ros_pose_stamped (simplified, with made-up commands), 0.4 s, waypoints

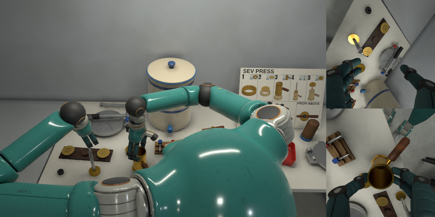R 372 37 113, 0 0 -100, -60 80 0, 47, tips 0 -33 145, 12 31 146, -12 31 146. L 477 199 221, 53 -19 -83, 85 9 52, 88, tips 0 53 146, 12 -52 147, -12 -52 147. Base. Camera -262 311 906, 66 -40 -64, -51 -86 1
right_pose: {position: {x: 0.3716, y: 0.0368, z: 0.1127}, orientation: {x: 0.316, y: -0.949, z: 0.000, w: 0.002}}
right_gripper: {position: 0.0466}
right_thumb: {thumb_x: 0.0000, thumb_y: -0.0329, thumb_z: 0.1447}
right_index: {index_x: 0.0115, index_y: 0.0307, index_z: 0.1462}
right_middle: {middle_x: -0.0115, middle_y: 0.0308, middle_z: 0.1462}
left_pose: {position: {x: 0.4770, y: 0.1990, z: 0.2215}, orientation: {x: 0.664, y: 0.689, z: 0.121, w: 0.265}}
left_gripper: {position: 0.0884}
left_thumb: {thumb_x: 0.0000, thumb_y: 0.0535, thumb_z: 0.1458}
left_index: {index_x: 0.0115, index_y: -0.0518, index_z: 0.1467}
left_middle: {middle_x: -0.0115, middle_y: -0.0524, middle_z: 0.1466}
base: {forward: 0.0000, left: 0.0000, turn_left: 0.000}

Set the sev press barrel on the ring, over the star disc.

right_pose: {position: {x: 0.3703, y: 0.0366, z: 0.1096}, orientation: {x: -0.112, y: -0.994, z: -0.003, w: 0.000}}
right_gripper: {position: 0.0317}
right_thumb: {thumb_x: 0.0000, thumb_y: -0.0001, thumb_z: 0.1325}
right_index: {index_x: 0.0115, index_y: 0.0046, index_z: 0.1382}
right_middle: {middle_x: -0.0115, middle_y: 0.0048, middle_z: 0.1383}
left_pose: {position: {x: 0.4773, y: 0.1992, z: 0.2214}, orientation: {x: 0.664, y: 0.689, z: 0.120, w: 0.265}}
left_gripper: {position: 0.0881}
left_index: {index_x: 0.0115, index_y: -0.0516, index_z: 0.1467}
left_middle: {middle_x: -0.0115, middle_y: -0.0517, middle_z: 0.1470}
base: {forward: -0.0001, left: 0.0001, turn_left: 0.000}
